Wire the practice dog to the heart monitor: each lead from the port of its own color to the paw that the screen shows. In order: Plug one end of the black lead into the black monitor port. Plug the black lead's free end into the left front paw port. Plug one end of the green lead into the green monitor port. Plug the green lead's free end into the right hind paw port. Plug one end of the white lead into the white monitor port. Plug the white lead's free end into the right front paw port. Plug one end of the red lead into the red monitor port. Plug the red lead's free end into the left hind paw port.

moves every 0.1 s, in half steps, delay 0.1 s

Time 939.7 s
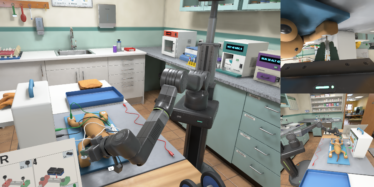C520 R445628419424550543451500413011e538563462

R501518501
R501522501
R501522501
R500526503
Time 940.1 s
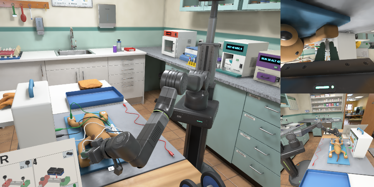C520 R445630419424549543451500413011e538565462

R500524503
hold
R500512503
R501508501
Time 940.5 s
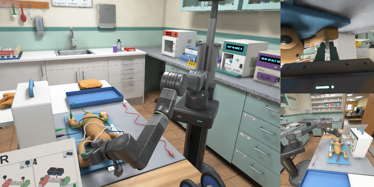C520 R445631419423548543451500413011e538567461

R501502501
R501500501
R501498501
hold
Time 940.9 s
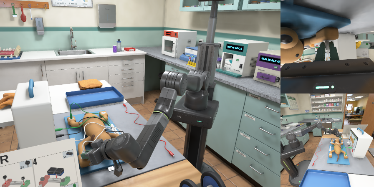C520 R445631419424549543451500413011e538566462

hold
R501498501500500500510
R501498501500500500507
hold
hold
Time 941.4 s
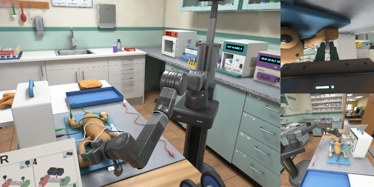C520 R445631419424549543451500413011e538566462

hold
hold
R511488498
R526472490
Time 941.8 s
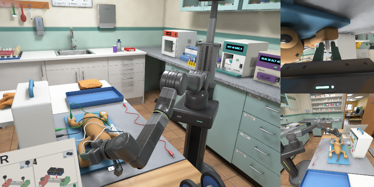C520 R445631419424549543451500413018e538565462

R543452489496502496500
R558436497491504487500
R568430507487508479500
R570436518485512474500
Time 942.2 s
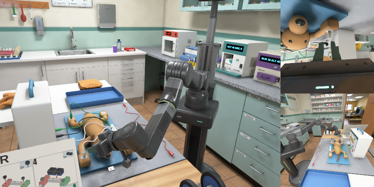C520 R456620417428556542449500414018e543555462

R565454522483514472500
R560470522480514472500
R557486519479514470500
R554496519479514470500
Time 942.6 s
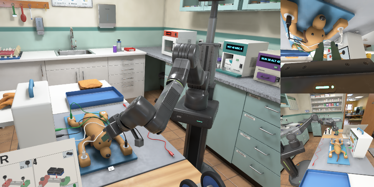C520 R469612421446575539441499419018e549537468

R553502517479514470500
R553502517479514473500
R553502515477514475500
R553502515476514473500
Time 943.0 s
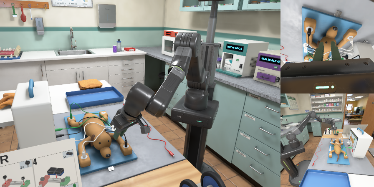C520 R482612425469591528432499427018e552524476

R553502515476514473500
R553500515476514476500
R553500515474514477500
R554502513473514476500
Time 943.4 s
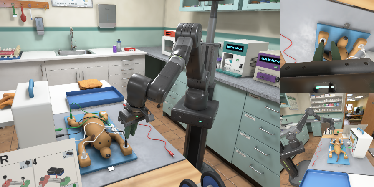C520 R492613427486598515426500433018e553517482

R559506515473514476500
R563512517473512478500
R568522520471512480500
R577530523471514480500
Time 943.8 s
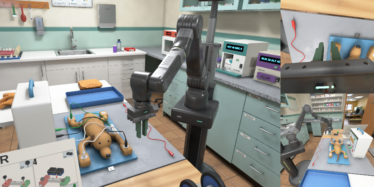C520 R505615430503600494419499441018e556508490

R583536525471514480500
R588542527471512480500
R588546527471512483500
R583544525473512484500
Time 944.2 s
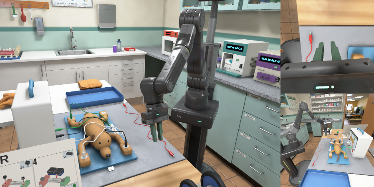C520 R524624435516595472414500450018e559501498

R571536523477510486500
R551526516482508489500
R531516510489504494500
R514506507
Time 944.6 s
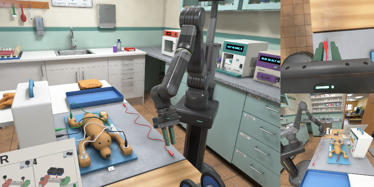C520 R537632439521587456410500456018e560500500

R504500502499500499500
R501498501
hold
R501506501
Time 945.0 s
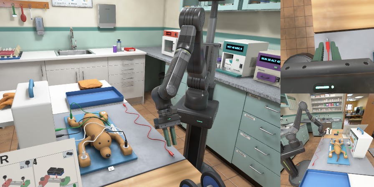C520 R538632439522587455410500456018e559500499

R503524500
R503536500
R501538501
R500532500
